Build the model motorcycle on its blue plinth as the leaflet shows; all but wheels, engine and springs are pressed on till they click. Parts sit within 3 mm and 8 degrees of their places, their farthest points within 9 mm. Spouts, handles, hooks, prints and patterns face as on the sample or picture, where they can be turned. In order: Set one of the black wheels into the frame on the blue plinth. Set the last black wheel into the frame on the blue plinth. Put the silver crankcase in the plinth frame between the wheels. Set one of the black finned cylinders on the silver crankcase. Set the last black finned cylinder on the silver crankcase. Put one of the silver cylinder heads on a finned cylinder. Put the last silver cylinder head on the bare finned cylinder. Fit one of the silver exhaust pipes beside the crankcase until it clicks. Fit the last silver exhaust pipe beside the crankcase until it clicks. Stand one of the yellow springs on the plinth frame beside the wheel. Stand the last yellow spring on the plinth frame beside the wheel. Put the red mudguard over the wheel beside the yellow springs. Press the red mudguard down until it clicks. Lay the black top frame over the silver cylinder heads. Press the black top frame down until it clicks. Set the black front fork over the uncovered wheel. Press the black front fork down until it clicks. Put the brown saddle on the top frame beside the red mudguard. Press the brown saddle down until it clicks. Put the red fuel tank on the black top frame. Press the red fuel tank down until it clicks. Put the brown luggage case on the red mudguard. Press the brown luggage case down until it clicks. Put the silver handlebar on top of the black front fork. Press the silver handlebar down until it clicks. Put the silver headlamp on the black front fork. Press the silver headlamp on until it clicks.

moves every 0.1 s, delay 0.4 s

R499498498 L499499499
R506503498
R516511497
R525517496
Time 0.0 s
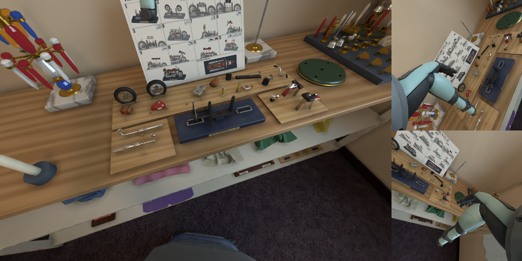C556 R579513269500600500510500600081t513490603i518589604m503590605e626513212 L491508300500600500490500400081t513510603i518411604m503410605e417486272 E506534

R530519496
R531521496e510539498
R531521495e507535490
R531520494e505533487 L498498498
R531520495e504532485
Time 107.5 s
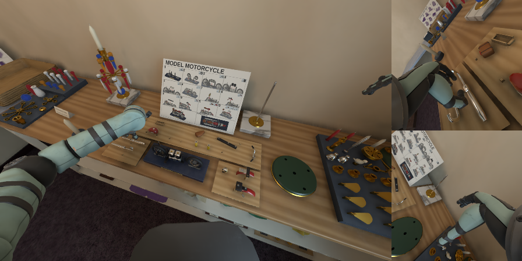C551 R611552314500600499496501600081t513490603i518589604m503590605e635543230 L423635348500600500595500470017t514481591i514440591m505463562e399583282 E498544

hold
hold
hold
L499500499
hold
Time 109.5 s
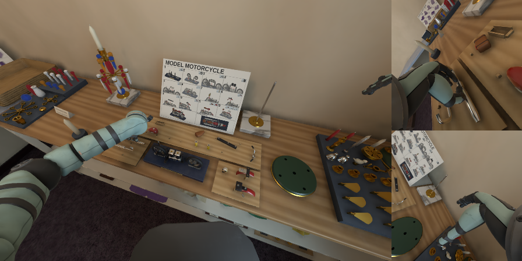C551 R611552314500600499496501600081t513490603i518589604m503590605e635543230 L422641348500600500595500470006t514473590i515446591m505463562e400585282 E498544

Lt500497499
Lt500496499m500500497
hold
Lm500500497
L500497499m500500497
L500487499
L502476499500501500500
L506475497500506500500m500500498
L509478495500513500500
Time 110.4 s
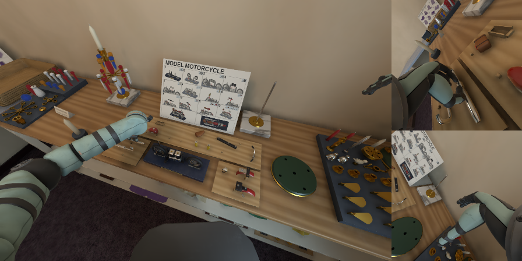C551 R611552314500600499496501600081t513490603i518589604m503590605e635543230 L422641348500600500595500470006t515473590i515447591m505463557e400585282 E498544

L510483495500522500500
L512487495500529500500
L514490494500531499500
L516491493500532499500e484490491
L517491493500532500500e485489492
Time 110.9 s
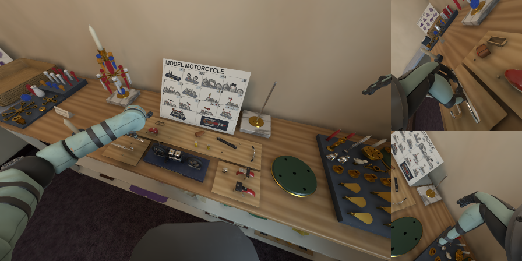C551 R611552314500600499496501600081t513490603i518589604m503590605e635543230 L425631347500600500592500460006t515474590i515447591m505463554e397582281 E498544

L518492493500532500500e487490492
L518492494500532499500
L517492494499532499500
L517492493499532499500
L517492493500532499500
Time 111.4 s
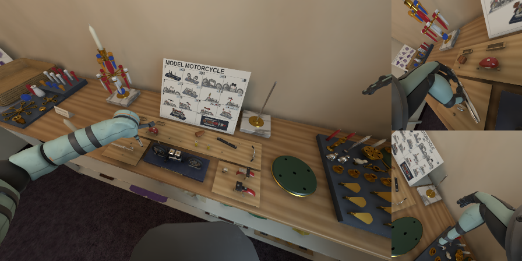C551 R611552314500600499496501600081t513490603i518589604m503590605e635543230 L434625344499600500554501416006t515474590i515447591m505463553e389577276 E498544

L517492493500532499500
L517491493500532499500
L518491493500532499500
L518492494500532499500
L518492494499532500500
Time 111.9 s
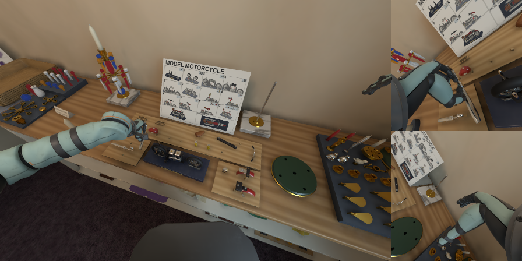C551 R611552314500600499496501600081t513490603i518589604m503590605e635543230 L444622341499600500495500400006t515474590i515447591m505463553e383572273 E498544

L517491494499532500500
L518491493499532499500
L518492493500533499500
L517492494500533500500
L517491494500532500500
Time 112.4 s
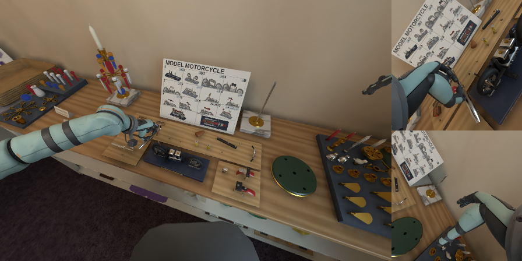C551 R611552314500600499496501600081t513490603i518589604m503590605e635543230 L453618338499600500443500418006t515474590i515447591m505463553e382567274 E498544

L517491493500532500500
L517492493500532500500
L516495494500532500500
L514499494500531500500
L512507495500523500500
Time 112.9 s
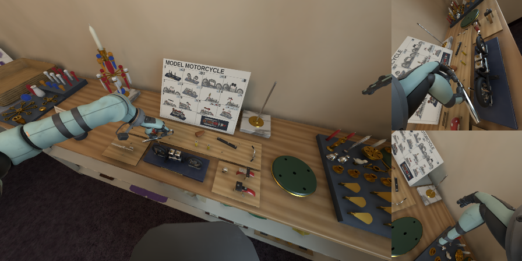C551 R611552314500600499496501600081t513490603i518589604m503590605e635543230 L464614334499600500404499472006t515474590i515447591m505463553e388566281 E498544

L509515496500513500500
L504523497500506500500
L501528498
L499527498
L499523499
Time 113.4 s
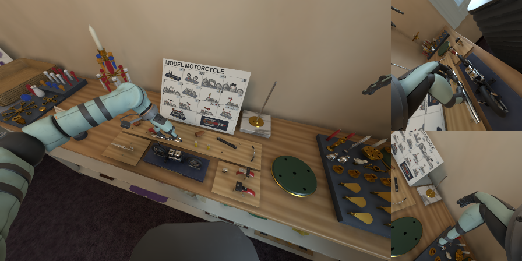C551 R611552314500600499496501600081t513490603i518589604m503590605e635543230 L472613332499600500403499525006t515474590i515447591m505463553e400568290 E498544

L499513499
hold
L499499499
hold
hold
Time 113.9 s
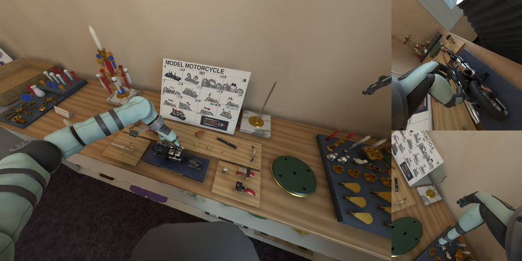C551 R611552314500600499496501600081t513490603i518589604m503590605e635543230 L474627331499600500406500533006t515474590i515447591m505463553e404577289 E498544

L498499501
L496500502501499501500
hold
hold
hold
L499501499499500501500
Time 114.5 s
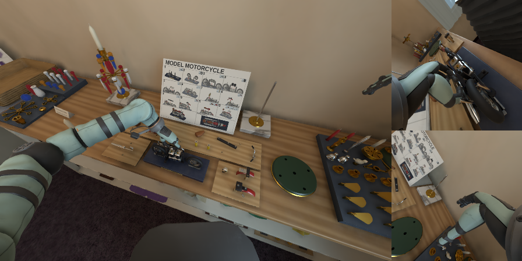C551 R611552314500600499496501600081t513490603i518589604m503590605e635543230 L474630331499600500406499533006t515474590i515447591m505463553e404577289 E498544

L499503499
L499504499t501495498i500504499m500499499
L500504499
hold
L499499499
hold
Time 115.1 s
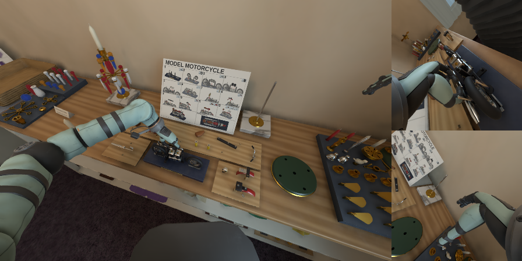C551 R611552314500600499496501600081t513490603i518589604m503590605e635543230 L473631332497600500405498532006t515474590i515447591m505463553e404577289 E498544

hold
L499503499
L500507499
L499510499
L499513500
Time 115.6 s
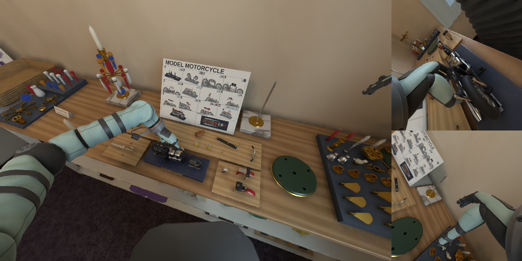C551 R611552314500600499496501600081t513490603i518589604m503590605e635543230 L473632332498600500405498532006t515473590i515447592m505462552e405578289 E498544

L499513500500500501500
hold
hold
L499507500t500496500
L499502500t500499500i500501500
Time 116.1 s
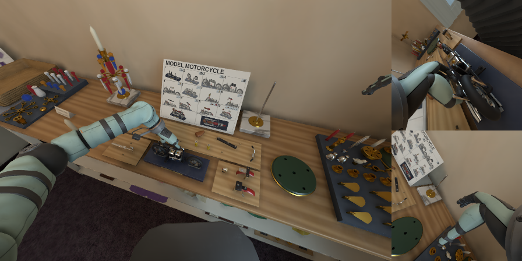C551 R611552314500600500496500600081t513490603i518589604m503590605e635543231 L473634333498600500405498532007t515474589i515447590m505462552e406579290 E498544

L499497500t500501500i500499500
L499492500t500502500
L499484499t500503500i500498500
L499479498t499504501i499496501m500501503
L499477497t499504501i499495501m500500505
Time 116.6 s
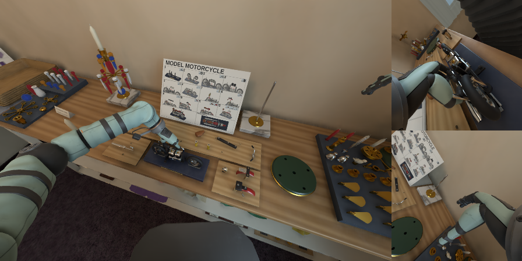C551 R611552314500600500496500600081t513490603i518589604m503590605e635543231 L473633333497600500405497532007t516474589i515447590m505462552e405579290 E498544

L499476498t499503501m500500505
L499477500t499502501m500500505
L499480500m500500504
L499488499m500501504
hold
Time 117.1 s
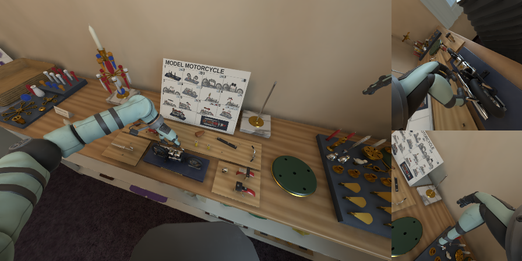C551 R611552314500600499496501600081t513490603i518589604m503590605e635543230 L473625332497600500405497532013t515479589i514443591m505463555e403574290 E498544

hold
hold
L489494500i500499500
L477491501501500499500
L465497502502501498500
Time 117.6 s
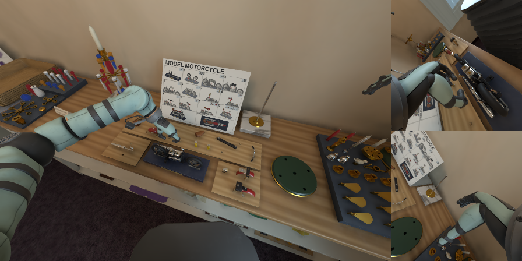C551 R611552314500600499496501600081t513490603i518589604m503590605e635543230 L473617332497600500405497532016t514480590i514441591m505464562e402570291 E498544

L456504503
L452506504501501499500
L452506504502501499500
L453507503502500499500
L453507503502500499500
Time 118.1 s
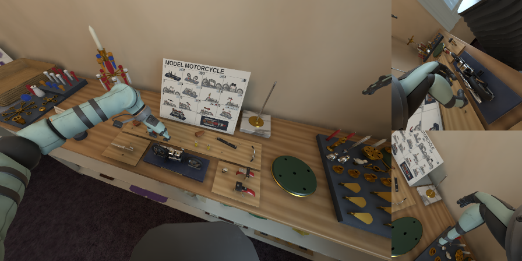C551 R611552314500600499496501600081t513490603i518589604m503590605e635543230 L462616333499600502405498532016t514480590i514440591m505464562e396569287 E498544

L453506504502501499500
L454507504502501499500
L458510503502500499500
L464514502502500499500
L477518501
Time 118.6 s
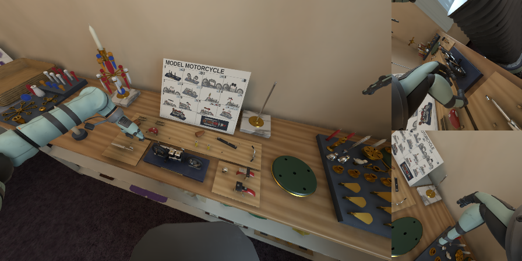C551 R611552314500600499496501600081t513490603i518589604m503590605e635543230 L436620336501600505406500533016t514480590i514440591m505464562e387569278 E498544

L490519500
L497511500
L499503499
hold
hold
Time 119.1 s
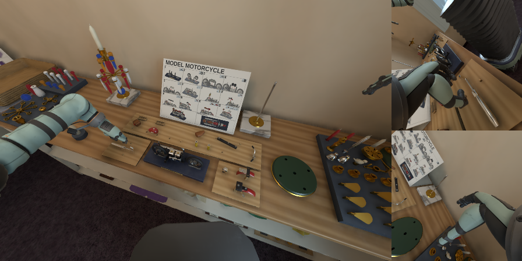C551 R611552314500600499496501600081t513490603i518589604m503590605e636543230 L418629337504600508406501534016t514480590i514440591m505464562e385571274 E498544

L500498499
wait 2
L501498500
hold
L500498499
hold
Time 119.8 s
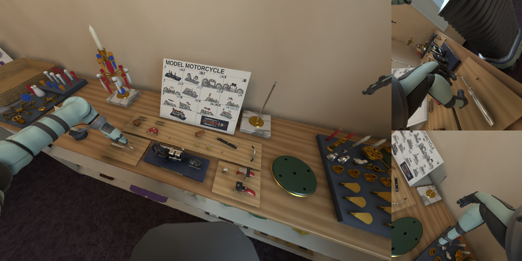C551 R611552314500600499496501600081t513490603i518589604m503590605e636543230 L417631337503600508406500534016t514480590i514440591m505464562e385573275 E498544

hold
L497506500
L494513501500499500500
L495516500
L497517500
L499514499
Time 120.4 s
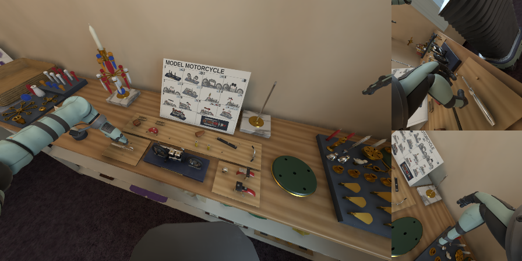C551 R611552314500600499496501600081t513490603i518589604m503590605e636543230 L417631338503600508406500534016t514480590i514440591m505464562e385573275 E498544

L500508499
L500503499
Le500497502
hold
Lt500501501
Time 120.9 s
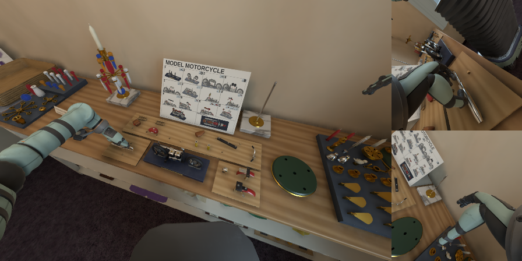C551 R611552314500600499496501600081t513490603i518589604m503590605e636543230 L415639338503600508406501533016t514480590i514440591m505464562e388577276 E498544

Lt500498501i500502501
Lt500495500i500505500
L500500499
Li501505500
Li501505500
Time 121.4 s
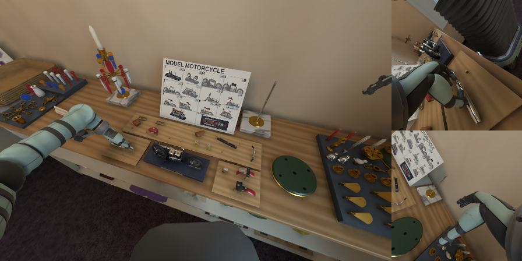C551 R611552314500600499496501600081t513490603i518589604m503590605e636543230 L415640338503600508406500533016t514480590i514440591m505464562e388577276 E498544

Li501505500
Lt500498501i500505500
Lt501497501i499500500
Lt501497500
Lt501500499i501503498
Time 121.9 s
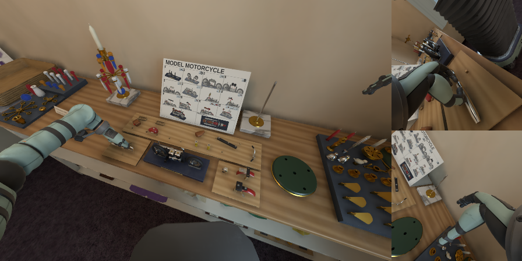C551 R611552314500600499496501600081t513490603i518589604m503590605e636543230 L415640338503600508406500533008t514476590i515447592m505464562e388577276 E498544

Lt501498498i501506497m500500498
Lt500497498i501507497m500500497
hold
Li501506498m500500497
hold
Lm500500497
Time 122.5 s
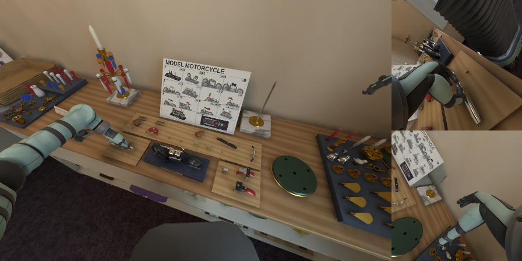C551 R611552314500600499496501600081t513490603i518589604m503590605e635543230 L416640338503600508406500533006t514475590i515448592m505464562e388577276 E498544

hold
L499497499
L499487499m500500498
L500474499
L501468499
L502466498m500499498
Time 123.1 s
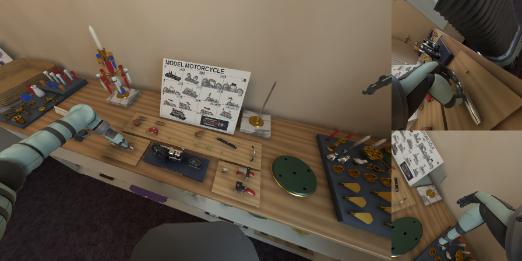C551 R611552314500600499496501600081t513490603i518589604m503590605e635543230 L415640338503600508406500533006t514475590i515449592m505464556e388577276 E498544

L508467496
L515471493
L528477488
L540483484
L546488481
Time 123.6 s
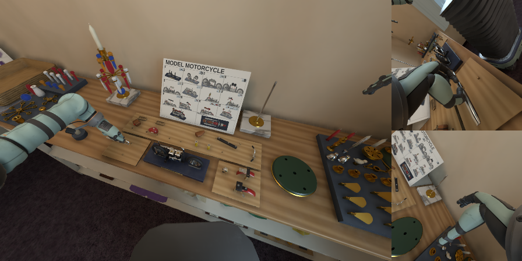C551 R611552314500600499496501600081t513490603i518589604m503590605e636543230 L416626338503600508406500533007t514475590i515449592m505463553e384571275 E498544

L548491480
L548493481
L548493481
L549493481
L547494481
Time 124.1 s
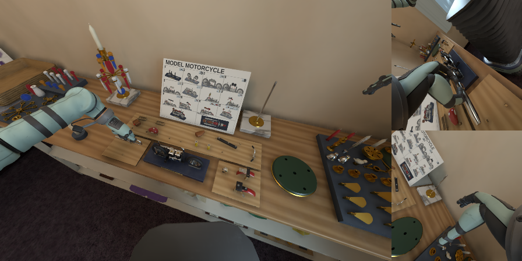C551 R611552314500600499496501600081t513490603i518589604m503590605e636543230 L436616330502600508406499533007t514475590i515449592m505463553e381567273 E498544

L541500483499501499500
L532509486e514509511
L518520492
L505527497
L499528498
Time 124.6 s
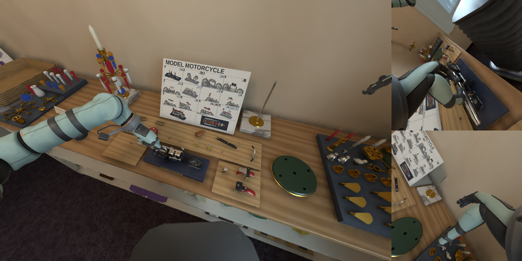C551 R611552314500600499496501600081t513490603i518589604m503590605e635543230 L460614321502600508406500533007t514475590i515449592m505463553e386569277 E498544

L498524499
L499514499
hold
hold
hold
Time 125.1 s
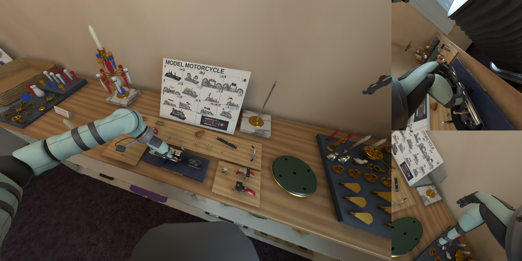C551 R611552314500600499496501600081t513490603i518589604m503590605e635543230 L469625318503600507406501534007t514475590i515449592m505463553e391577279 E498544

hold
hold
hold
L498499499
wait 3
L499501499500500501500
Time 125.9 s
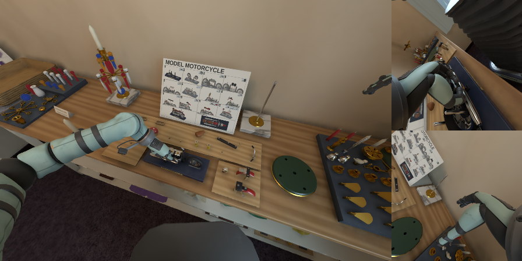C551 R611552314500600499496501600081t513490603i518589604m503590605e635543230 L469629318503600507406501534007t514475590i515449592m505463553e392579278 E498544

L499504499501499502500
L500506499
L500505498500500500500
hold
hold
L499499499
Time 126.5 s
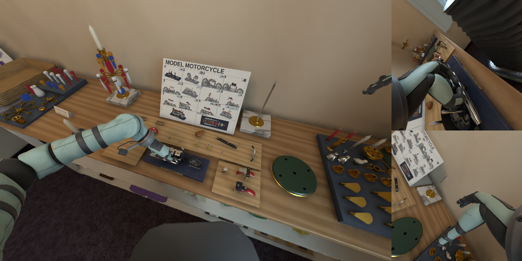C551 R611552314500600499496501600081t513490603i518589604m503590605e635543230 L469631318501600508406499533007t514475590i515449592m505463553e392579278 E498544

hold
L499500499
L499503499
L499507499
L499511500
L499514500
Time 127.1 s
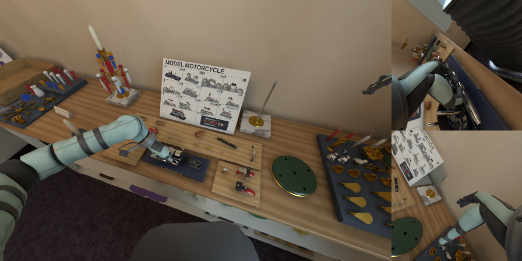C551 R611552314500600499496501600081t513490603i518589604m503590605e635543230 L469632317502600508406499533007t514475591i515449592m505463553e392580278 E498544

hold
hold
L499507499t501497500i501505499
L499502499t500499500i500502500
L499498499t500501500i500499500
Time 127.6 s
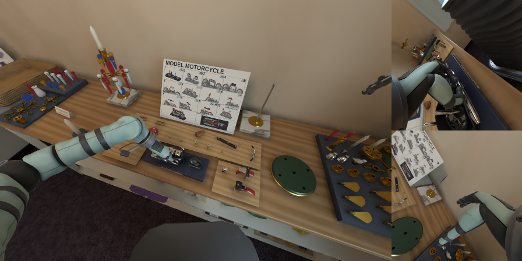C551 R611552314500600500496500600081t513490603i518589604m503590605e635543232 L469633319502600508406499533007t514475589i515448591m505463553e392581279 E498544

L499492499t500502500
L500484499t500503500i500498500
L500480498t499505500i499494500m500500501
L499478498t500503501m500501505
L499476499t500502501m500500505
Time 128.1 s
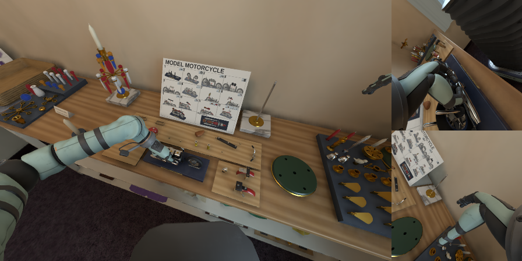C551 R611552314500600499496501600081t513490603i518589604m503590605e635543230 L468632318501600508406499533007t514475589i515448591m505463553e392580278 E498544

L499477500m500500505
L499480500m500500505
L500488499i500499500
Lm500500503
L499498499
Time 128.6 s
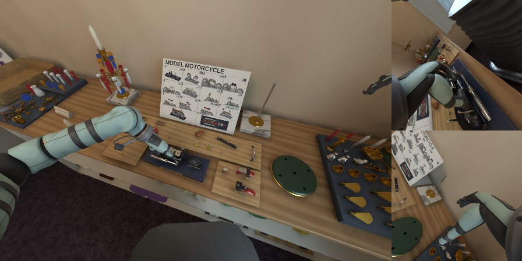C551 R611552314500600499496501600081t513490603i518589604m503590605e635543230 L469621318501600508406499533015t514480590i514442591m505463557e390575280 E498544

hold
L501499500
L509500506500497500500
L518501512499494500500
L526502517499491500500
L530503520499490500500
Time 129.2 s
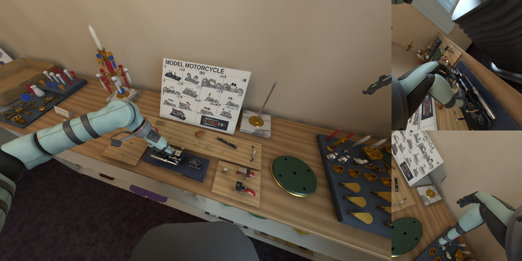C551 R611552314500600499496501600081t513490603i518589604m503590605e635543230 L469617318502600508406499533015t514480590i514441591m505463562e390571280 E498544

L526502518499491500500
L519501513500493500500
L510500506
hold
L499498498500499499500
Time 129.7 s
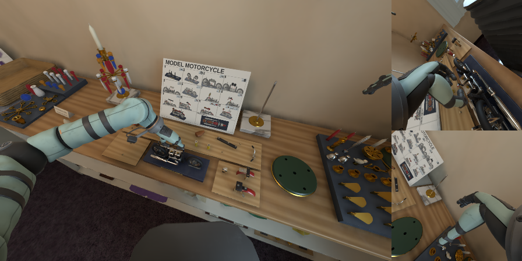C551 R611552314500600499496501600081t513490603i518589604m503590605e635543230 L480619325500600506402499522015t514480590i514441591m505463562e399574287 E498544

hold
hold
Li500500501
Lt500502504i500497505m500500504
Lt500510511i501488512m499496519
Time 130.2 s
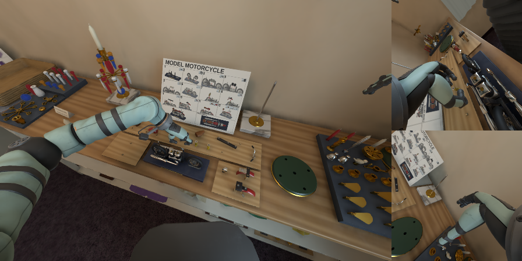C551 R611552314500600499496501600081t513490603i518589604m503590605e635543230 L485619329500600505401499515015t514480590i514441591m505463562e404574290 E498544

L499499499t501522513i501477512m499480535
Lt500525509i505479507m500454536
Lt499519503i504487502m501456523
Li504493499m501467506
Lt499505499m501485500
hold
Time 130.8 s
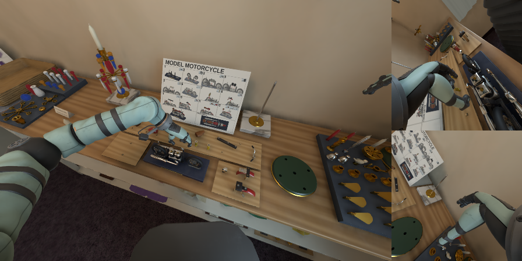C551 R611552314500600499496501600081t513490603i518589604m503590605e635543230 L485619329500600505401500515045t514495603i515421605m504453591e403574290 E498544

hold
L509502506500494500500t500496501i500508501m500504500
L519505513499487500500t500490501i500513501m500510500
L526508518498482500500t500488501i500515501m500512500
L529509521497480500500t500487500i500513500m500512500
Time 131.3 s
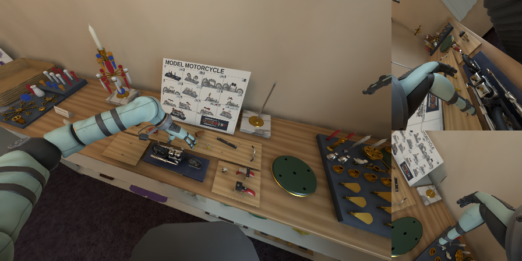C551 R611552314500600499496501600081t513490603i518589604m503590605e635543230 L485619329500600505401500515081t513511603i520411604m505411605e404574290 E498544

L526508518498482499500t500488500i500512500m500512500
L519505513499487499500t500488500i500512500m500512500
L509502507500493499500t500488500i500512500m500512500
L502500501t500489500i500505500m500512500
L499499499501499500500t500491500i500504500m500506500
